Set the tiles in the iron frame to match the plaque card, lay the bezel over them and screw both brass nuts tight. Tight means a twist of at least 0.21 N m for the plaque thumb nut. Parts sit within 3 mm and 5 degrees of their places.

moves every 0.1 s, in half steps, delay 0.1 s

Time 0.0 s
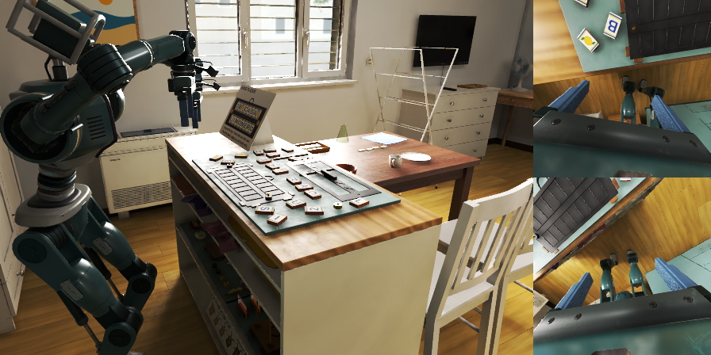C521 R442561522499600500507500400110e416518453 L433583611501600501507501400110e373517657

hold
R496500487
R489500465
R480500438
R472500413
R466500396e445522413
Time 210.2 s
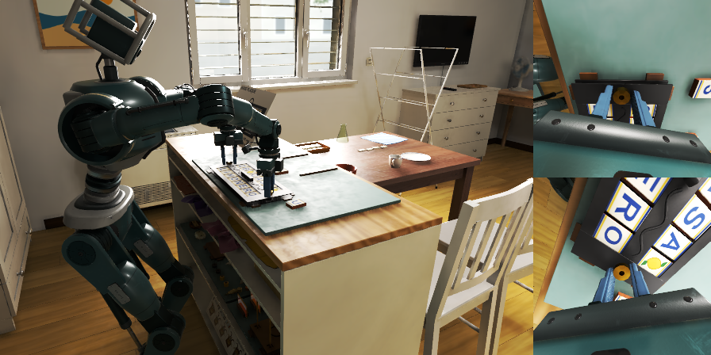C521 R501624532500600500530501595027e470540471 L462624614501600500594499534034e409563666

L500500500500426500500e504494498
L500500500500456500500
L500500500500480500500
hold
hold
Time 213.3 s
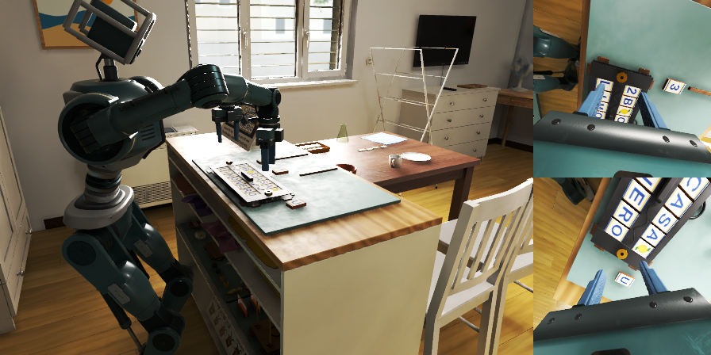C521 R501598532500600500530500595060e466529468 L462598614501600500587499549060e410558666

R500478500 L500478500
hold
L500500500502500499500
hold
hold
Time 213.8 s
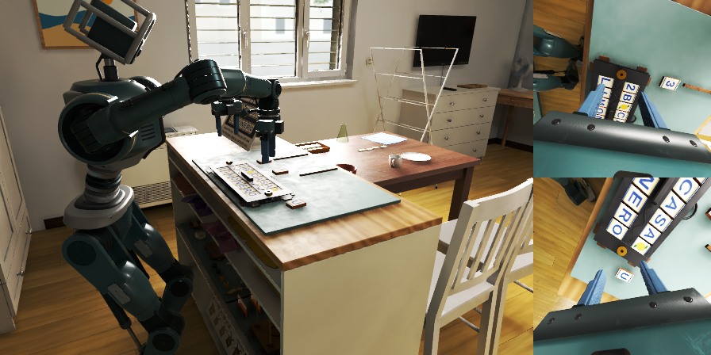C521 R501594532500600500530500595060e465526468 L462594614501600500587499549060e411556666

hold
hold
hold
hold
hold
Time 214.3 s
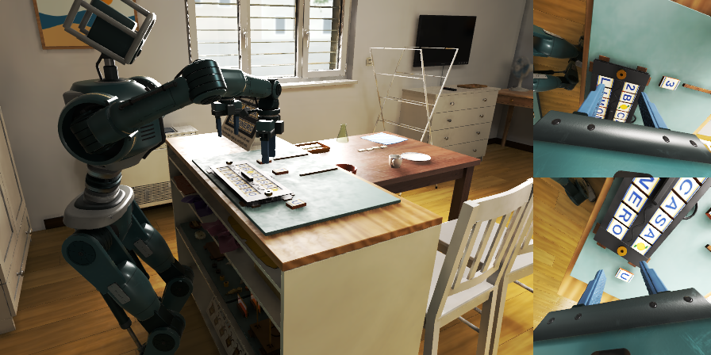C521 R501594532500600500530501595060e465526468 L462594614501600500587499549060e411557666

hold
hold
hold
hold
hold
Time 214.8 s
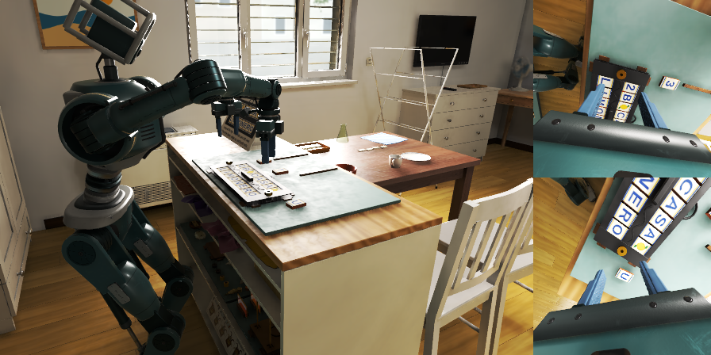C521 R501594532500600500530501595060e465526468 L462594614501600500587499549060e411557666

done
